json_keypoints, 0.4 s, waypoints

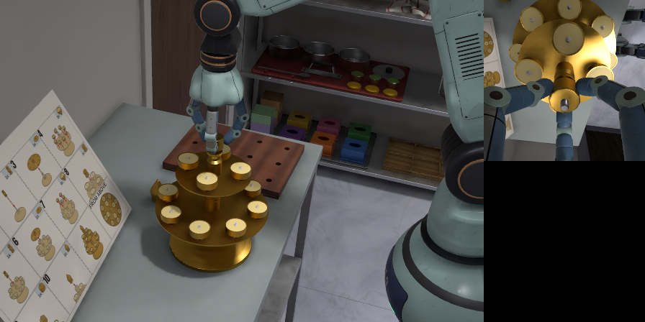R 425 -61 250, 0 -1 -100, -80 59 0, 26, tips 0 -21 146, 19 11 146, -17 10 146. Base. Camera 394 942 901, -2 -82 -57, -100 -2 6
{"arm": {"points": [425.3, -59.7, 370.1, 443.2, -74.9, 250.2, 406.2, -47.5, 250.1], "thumb": [0.0, -21.2, 145.9], "index": [19.0, 10.9, 145.9], "middle": [-17.3, 9.9, 145.7]}, "base": [0.0, 0.0, 0.000]}

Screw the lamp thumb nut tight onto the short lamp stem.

{"arm": {"points": [425.3, -59.7, 366.4, 437.5, -70.6, 246.5, 412.1, -51.8, 246.3], "thumb": [0.0, -10.8, 141.3], "index": [4.1, 3.0, 139.0], "middle": [-3.5, 2.9, 138.9]}}
